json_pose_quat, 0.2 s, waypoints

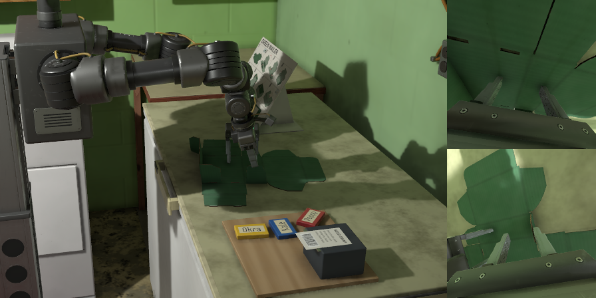R 617 -89 82, 31 14 -94, -23 -95 -22, 49. L 622 40 18, -10 -41 -91, 97 -25 0, 77. Base. Camera 44 -1754 870, 25 88 -40, 96 -27 1
{"right": {"position": [0.617, -0.089, 0.082], "rotation": [0.090, -0.976, 0.134, -0.148], "gripper": 0.049}, "left": {"position": [0.622, 0.040, 0.018], "rotation": [0.135, 0.770, 0.599, -0.170], "gripper": 0.077}, "base": [0.000, 0.000, 0.000]}

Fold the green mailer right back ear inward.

{"right": {"position": [0.625, -0.066, 0.069], "rotation": [0.228, -0.952, 0.143, -0.144], "gripper": 0.050}, "left": {"position": [0.621, 0.039, 0.004], "rotation": [0.133, 0.771, 0.599, -0.171], "gripper": 0.078}, "base": [0.000, 0.000, 0.002]}
